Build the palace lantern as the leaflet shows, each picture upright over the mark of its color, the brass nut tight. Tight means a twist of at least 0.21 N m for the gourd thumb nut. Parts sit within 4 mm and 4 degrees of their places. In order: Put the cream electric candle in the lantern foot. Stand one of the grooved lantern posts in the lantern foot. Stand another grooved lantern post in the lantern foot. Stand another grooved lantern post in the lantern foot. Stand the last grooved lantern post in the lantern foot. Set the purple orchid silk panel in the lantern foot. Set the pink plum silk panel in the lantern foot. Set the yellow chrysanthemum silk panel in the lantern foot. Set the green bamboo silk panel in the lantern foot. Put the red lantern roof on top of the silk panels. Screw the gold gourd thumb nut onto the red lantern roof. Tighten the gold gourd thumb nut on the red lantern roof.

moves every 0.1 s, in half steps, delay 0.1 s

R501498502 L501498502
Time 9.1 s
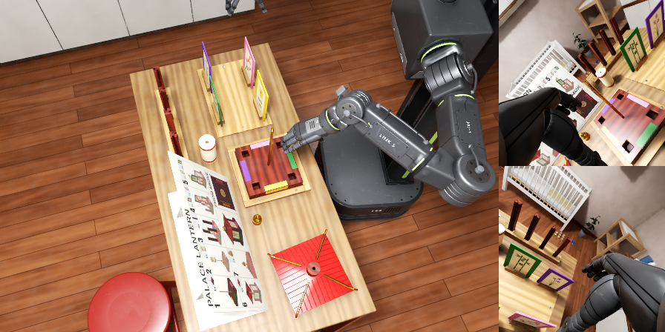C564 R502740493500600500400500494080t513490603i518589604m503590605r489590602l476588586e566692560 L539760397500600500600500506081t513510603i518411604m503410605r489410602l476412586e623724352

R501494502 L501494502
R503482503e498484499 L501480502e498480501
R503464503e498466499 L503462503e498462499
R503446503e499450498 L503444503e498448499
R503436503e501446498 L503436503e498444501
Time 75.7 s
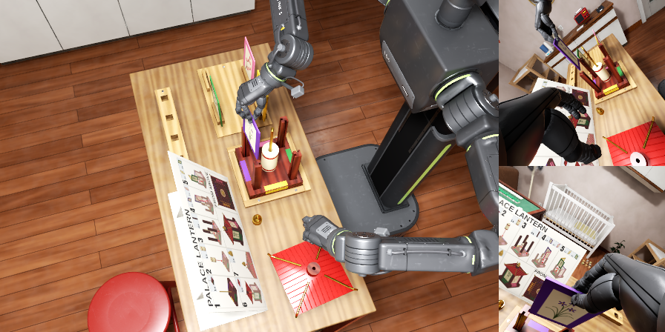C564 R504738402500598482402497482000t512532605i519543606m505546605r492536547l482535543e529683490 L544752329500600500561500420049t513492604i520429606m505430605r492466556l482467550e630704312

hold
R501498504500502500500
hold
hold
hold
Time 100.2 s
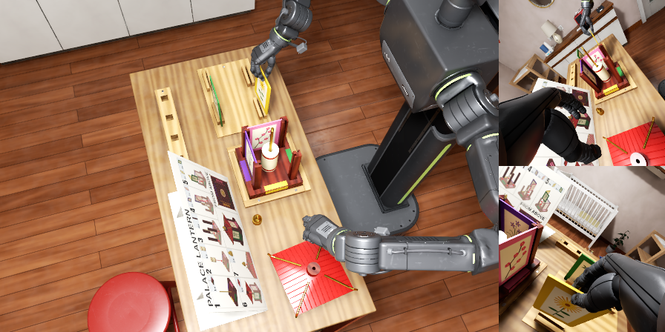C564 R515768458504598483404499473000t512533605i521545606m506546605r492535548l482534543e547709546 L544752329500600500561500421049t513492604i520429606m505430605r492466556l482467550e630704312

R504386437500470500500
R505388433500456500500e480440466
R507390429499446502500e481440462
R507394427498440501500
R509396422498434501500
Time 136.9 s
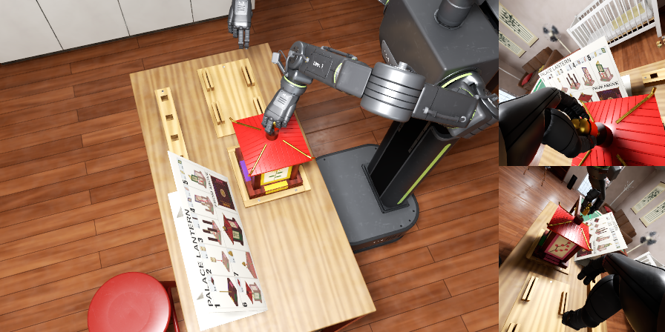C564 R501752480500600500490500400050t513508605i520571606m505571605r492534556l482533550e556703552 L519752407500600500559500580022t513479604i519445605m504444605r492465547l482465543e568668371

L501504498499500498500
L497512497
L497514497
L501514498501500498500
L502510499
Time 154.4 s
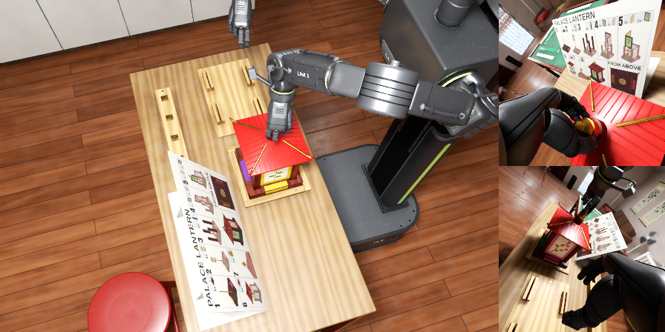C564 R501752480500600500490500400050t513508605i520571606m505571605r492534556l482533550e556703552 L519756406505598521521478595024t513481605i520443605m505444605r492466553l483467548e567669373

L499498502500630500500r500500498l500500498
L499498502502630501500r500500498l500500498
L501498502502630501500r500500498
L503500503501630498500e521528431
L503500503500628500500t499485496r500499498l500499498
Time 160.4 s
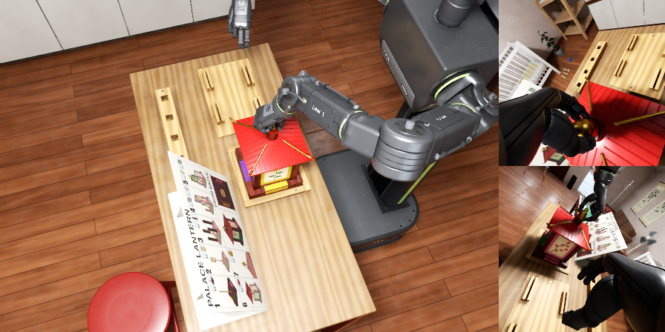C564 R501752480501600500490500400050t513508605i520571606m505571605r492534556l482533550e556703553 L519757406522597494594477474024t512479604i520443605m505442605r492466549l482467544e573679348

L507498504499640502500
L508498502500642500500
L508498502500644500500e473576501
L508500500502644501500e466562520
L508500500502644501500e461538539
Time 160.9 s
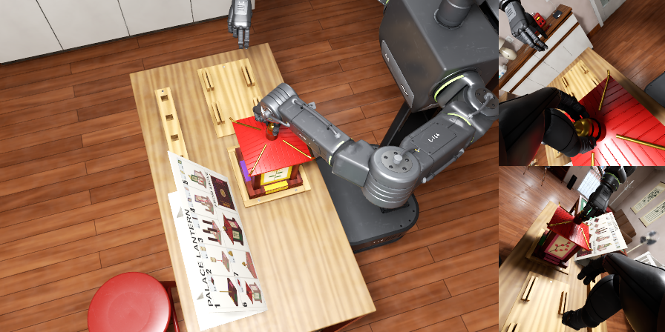C564 R501752480500600500490500400050t513508605i520571606m505571605r492534556l482533550e556703553 L519757407505597477519477405024t512479605i520443605m505442605r492465548l482466543e571694341

L509498498500642500500e460498558
L509498498500642500500t502485496m500508497r500499499e461460575
L507498498500624500500t501493499i499504499m500504499r500499500e469444577
L507498498500596500500t500499500i500499500m500499500r500501500e478450567
L505498497498560501500t499500500i500498500m500498500r500501500
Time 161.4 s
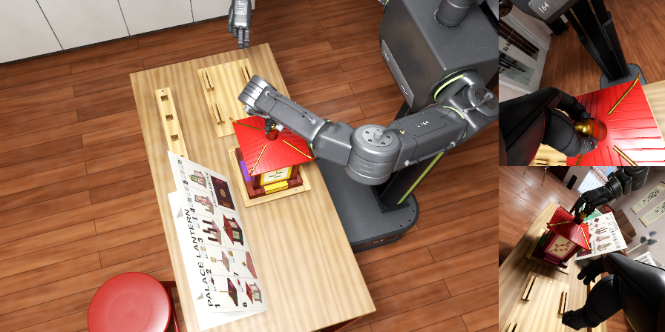C564 R501752480500600500490500400050t513508605i520571606m505571605r492534556l482533550e556703553 L519757407483598486427478435025t513481605i520443605m506443605r492465547l482466543e563693353

Lt499500499i500498500m500497500e493484525
Lt499500499i500497500m500497500
Lt499502499i500496500m500496500
Lt499504500i500495500m500495500r500500503l500500501
L503498497500500500500r500501503l500501504
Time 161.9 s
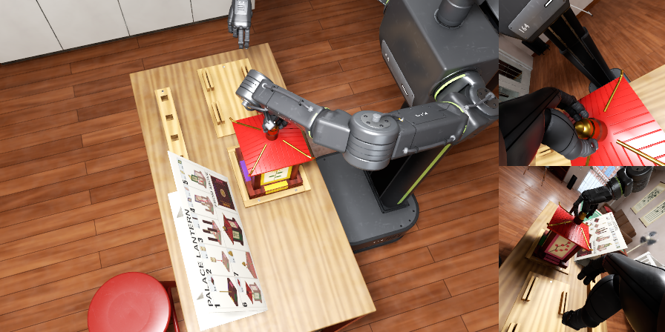C564 R501752480500600500490500400050t513508605i520571606m505571605r492534556l482533550e556703553 L519757407481597489416478450033t513484604i520439605m506438605r492466548l482466543e562689358

Lt500501500m500498500r500500505
L503500497500478500500r500500504
L502500499500442500500r500500503l500500501e510490484
L500500500499406502500l500500501
L500498500499382502500r500500502l500500501e529492454
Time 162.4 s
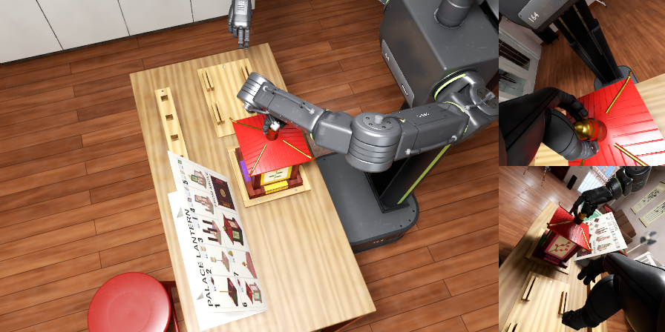C564 R501752480501600500490500400050t513508605i520571606m505571605r492534556l482533550e556703553 L519757407484597485428477434037t513486604i520436605m506436605r492466554l482467547e563688357

L499496498500368500500l501501503
L499496498502362501500
L497498497502362501500l500500501e536462474
L499498498501362502500e532454488
L499498498501362502500e527452501
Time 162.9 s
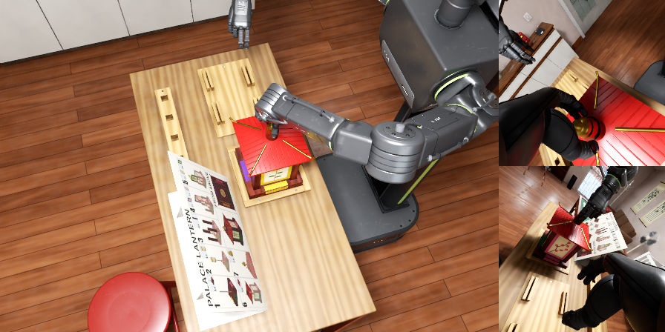C564 R501752480501600500490500400050t513508605i520571606m505571605r492534556l482533550e556703553 L519757406505597477520476405037t513486604i520436605m506436605r492466555l482467550e570683348

L501496498501362502500e519458507
L501498498501362502500e509478506
L501498496501362502500e498496508
L499498496501362502500
L500498494499362504500
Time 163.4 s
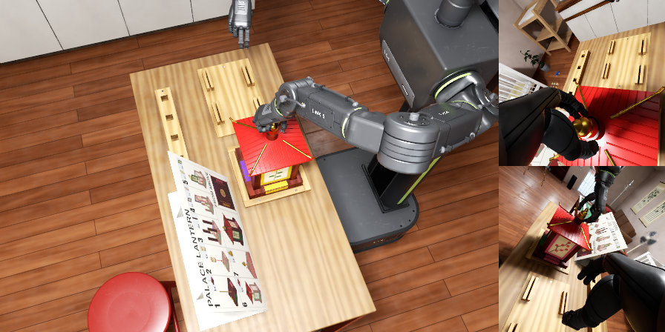C564 R501752480501600500490500400050t513508605i520571606m505571605r492534556l482533550e556703553 L519757406523597493593476473037t513486604i520436605m506436605r492466555l482467550e574675349

L502498494497362503500
L503498495498362501500i500501500m500501500e472492559
L503496495498362501500t500495500i500505500m500505500
L505498495498362501500
L507498496498362501500i500506500m500505500
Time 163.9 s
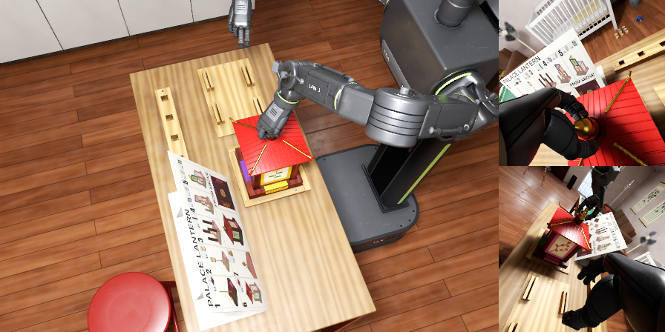C564 R501752480500600500490500400050t513508605i520571606m505571605r492534556l482533550e556703553 L519757406516597517568477569032t513483604i520439606m506438605r492466555l482467550e570672360

L509500496498362499500t500501500i500506500m500505500e475498570
L509500498498370499500i500506500m500505500e483492572
L506498500498382499500i500500499m500505500e488490569
L506498502498434499500t501496499i499502499m500501499
L504498501500506500500t501491499i499505499m499504498r500500499l501500499
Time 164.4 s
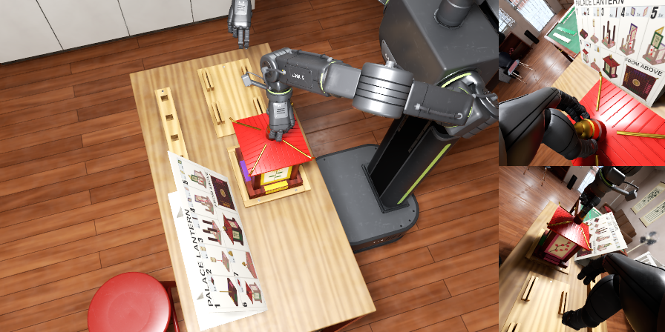C564 R501752480501600500490500400050t513508605i520571606m505571605r492534556l482533550e556703552 L519757406495597522479478595028t512484604i520443605m506443606r492466555l482467550e565671374

L502498499500572500500t501486497i499509498m499507497r500500497l501500498
L501498498500610500500t501485497i499509498m499508497
L500498500500626500500i499510498l500500498
L499498502500630500500t499485497r500500498l500500498e513516429
L499498502500632500500r500500498
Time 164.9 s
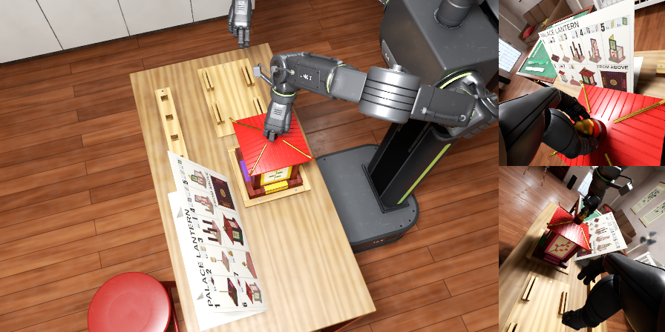C564 R501752480500600500490500400050t513508605i520571606m505571605r492534556l482533550e556703553 L519757406509597521538478590024t514481604i521444606m505444605r492466553l482467547e567669371

L501498502500632500500r500500498l501499498
L501498502500632500500e521522429
L503500503500632500500r500500498l500500498
L505500503500632500500e520534435
L506500502500632500500
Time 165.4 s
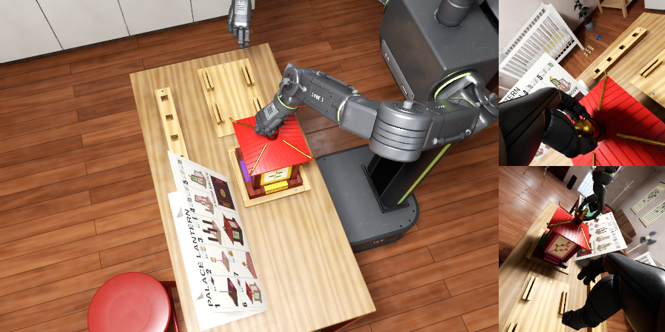C564 R501752480501600500490500400050t513508605i520571606m505571605r492534556l482533550e556703553 L519757406523597503596477516024t513481604i521444606m505443605r492467550l482466544e571674354

L506500502502632501500t499487497i498510497m501508498r499499499l500499499
L506500500502632501500
L506500500502632501500e493572463
L509500498500632500500r500499499l500499499
L509500498500634500500
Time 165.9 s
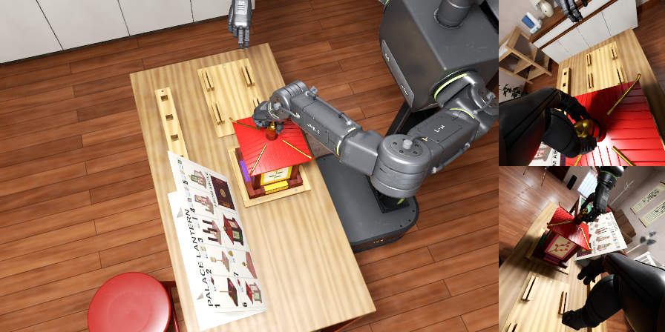C564 R501752480500600500490500400050t513508605i520571606m505571605r492534556l482533550e556703553 L519757407515597482564477426025t512481604i521444606m506443606r491466548l482466543e573686342

L507500496501632498500e471568509
L507500496502632499500e466548526
L507500496502632499500e461524544
L508500494500634500500e464490557
L508500494500632500500r500499499e464462571
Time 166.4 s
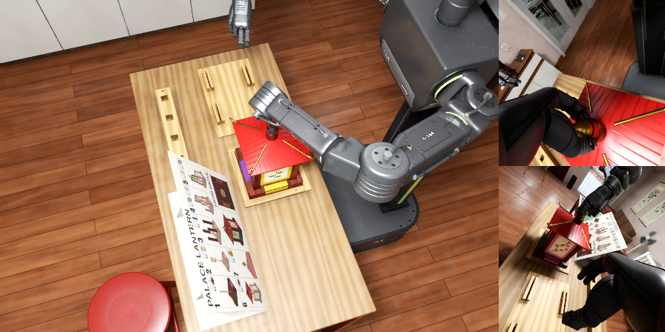C564 R501752480500600500490500400050t513508605i520571606m505571605r492534556l482533550e556703553 L519757407493597478470477407025t512481604i520444606m506443606r492465548l482465543e567698345

L505500495500616500500t500494499i499505499m500504499r500499500e470452573
L503500495500588500500t501500500i500499500m500499500r500501500e479456563
L503500495498556499500t500501500r500501500
Lt500501500i500498500m500498500e494486523
Lt499502500i500498500m500498500
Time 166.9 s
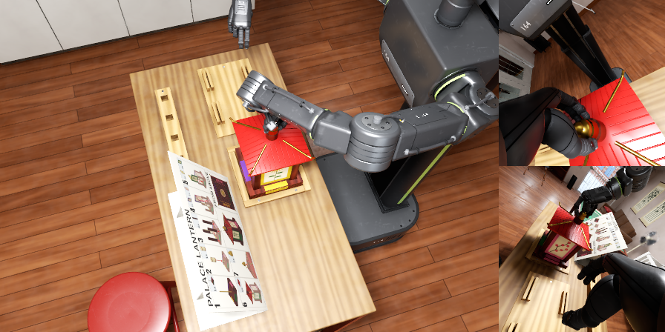C564 R501752480500600500490500400050t513508605i520571606m505571605r492534556l482533550e556703552 L520757406481597488417477450028t513483605i521443606m506441606r492465547l482465542e562689357

Lt500503500i500497500m500496500
L502498499500500500500t500504500i500493500m500493500r500501502l500500502
Lt500502500i500495500m500496500r500501505l500501503
Ll501502505
Lm500501499l500501503
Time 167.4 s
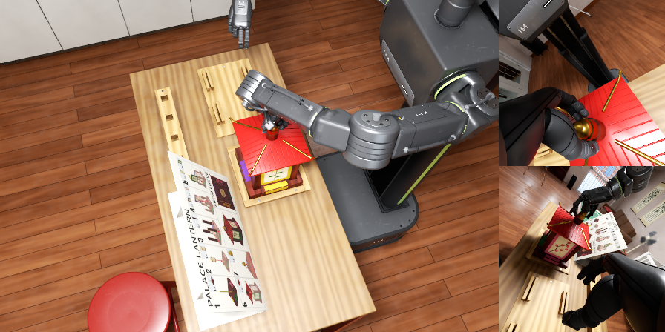C564 R501752480500600500490500400050t513508605i520571606m505571605r492534556l482533550e556703553 L519757406481597488416477451038t512486605i521436606m506435606r492466550l482466545e562688358

L502500499500474500500i499500499r500500502
L502500501500438500500r500500502l500500501e511492482
L499500502502402501500
L499498502502380501500r500500502l500500501e529494452
L500498500502368501500l500500501
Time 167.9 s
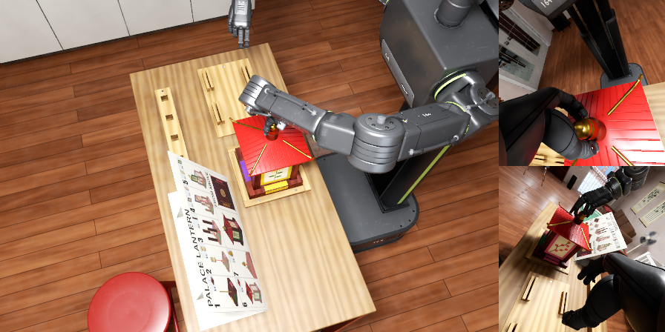C564 R501752480501600500490500400050t513508605i520571606m505571605r492534556l482533550e556703553 L519757407487597481442477422037t512486605i520436605m506436605r492466554l482467548e564687356

L498496499502362501500l500500501e537482456
L498496499501362502500l501501502
L498498499501362502500e531450492
L499498498501362502500e525446507
L501498496502362501500e518458509
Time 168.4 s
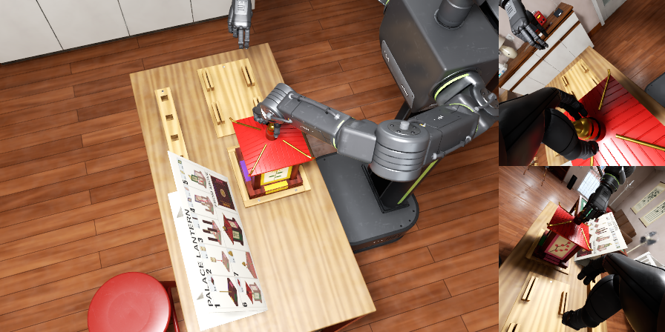C564 R501752480500600500490500400050t513508605i520571606m505571605r492534556l482533550e556703553 L519757406510597479541476412037t512486605i520436605m506436605r492467555l482468550e572680348

L501498496502362501500e508478508
L501498496501362502500e497494510
L499496496501362504500
L499496496499360504500
L501498496499360502500
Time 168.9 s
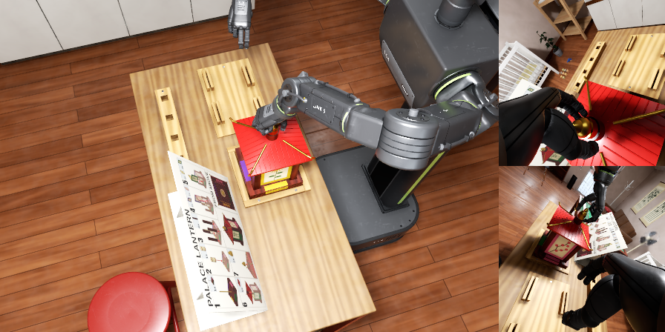C564 R501752480501600500490500400050t513508605i520571606m505571605r492534556l482533550e556703553 L519757406523597500597477494037t512486605i520436605m506436605r492467555l482468550e574674351

L503498495498362501500t500498500m500501500e472494559
L504498493498362499500t500495500i500504500m500505500
L506498493498362499500t500495500
L505498495498362499500t500495500i500504500m500505500e471506563
L509500498498362499500t500499500m499500500e475500572
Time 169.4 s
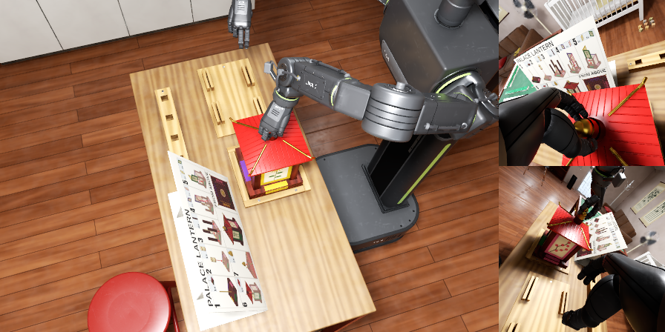C564 R501752480500600500490500400050t513508605i520571606m505571605r492534556l482533550e556703552 L519757406511597521550476583029t512482605i520439605m506440605r492467555l482468550e568672363

L508500500499370498500t501490498i500503500m499504499l500500499e479498569
L508498500499384498500t502479494i499508498m499509497r500500498l500500498e486492567
L504498499498442499500t503475491i499511497m500512495e496488547
L503498497498514499500t503480493i499509497m500510496r500500497l501500498
L501498496500576500500t503481494i499509498m500511496l501500498
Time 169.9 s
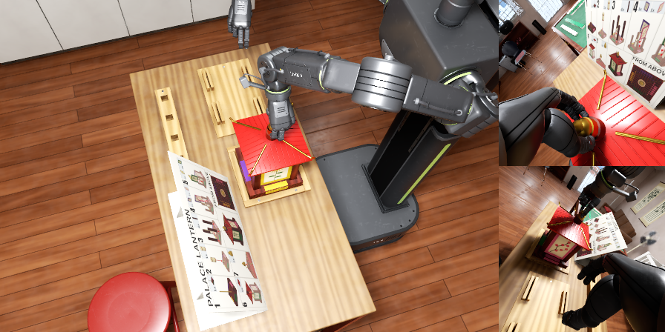C564 R501752480501600500490500400050t513508605i520571606m505571605r492534556l482533550e556703552 L519757406494597522476477594024t511478604i520442605m505441605r492467553l482467548e565670377

L499498496500610500500t503483495i499508498m500510497r500500498
L499498498500626500500t502484496i499507499m500509498r500500498l500500498e515506438
L498498499500632500500t501486496i499506499m500507498r500500498l500500498e512524416
L498498501502632501500t500488497i499504499m500506498r500500498
L498498501502630501500t500491498i500503499m500505498r500500498l500499498
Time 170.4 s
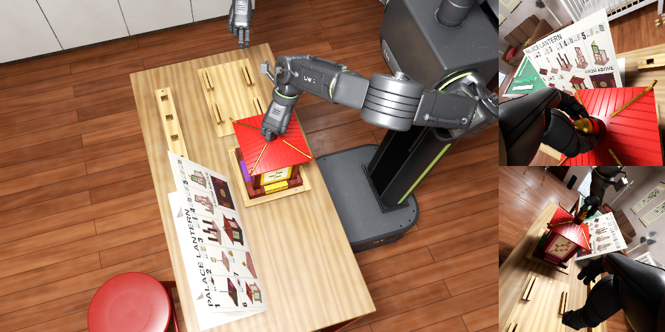C564 R501752480500600500490500400050t513508605i520571606m505571605r492534556l482533550e556703552 L519757406514597518557477579025t513479604i520442605m505442605r492467550l483467545e568670367

L499498504501630502500t500492499m501504499r500499498
L501498504501630502500e522526433
L503498505502630501500t500490498l500499499
L503498505502630501500t500491498i499503500r499499499
L503500505500630500500t501493499m500504499
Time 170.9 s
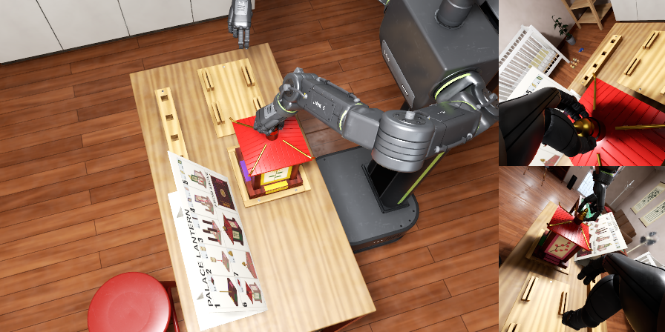C564 R501752480500600500490500400050t513508605i520571606m505571605r492534556l482533550e556703553 L519757406523597498597477492025t511480605i520442605m505441605r492466548l482466543e572676351

L505500503501630502500i499503500r499499500e502562455
L505498503502630501500t501494499i500502500m500503499l500500501
L506498502502630501500t501495499i500501500r500499501
L508500502500630500500t500496499m500502499r500500502l500500502
L508500500500632500500t500497499i500500499r500500502e472564511
